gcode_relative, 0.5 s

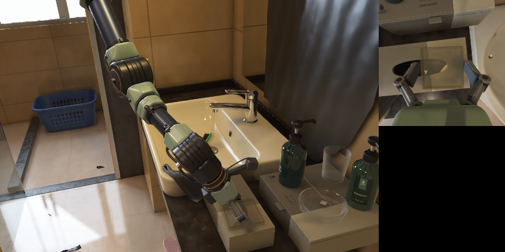R 512 272 76, 7 53 -85, 99 -13 0, 96. Base. Camera 1100 -31 677, -85 25 -47, 30 95 -5

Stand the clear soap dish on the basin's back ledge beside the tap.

G91 G1 X0.1 Y0.0 Z-1.0 A0.0 B0.0 C0.0 S87.0
